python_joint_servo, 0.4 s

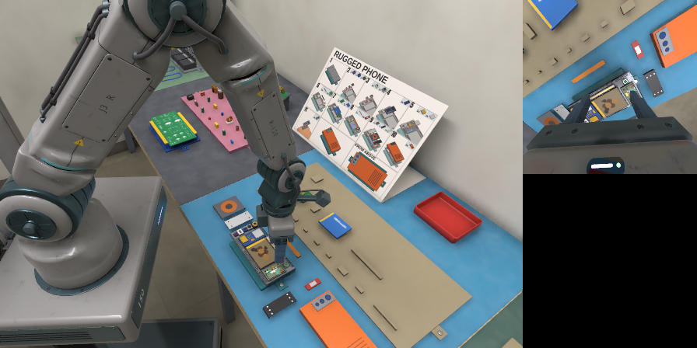R joints 0 34 14 129 -23 19 29, 432 79 877, -1 0 -100, 7 -100 0, 73. Torso joints 576. Base. Camera 380 -394 1523, 3 74 -68, 100 -4 0
arm.servo_j([-0.004, 0.596, 0.236, 2.253, -0.400, 0.340, 0.514])
arm.gripper.move(0.073)
torso.move(0.576)
base.move(0.000, 0.000, 0.000)

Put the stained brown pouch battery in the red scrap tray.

arm.servo_j([0.016, 0.571, 0.255, 2.363, -0.538, 0.264, 0.339])
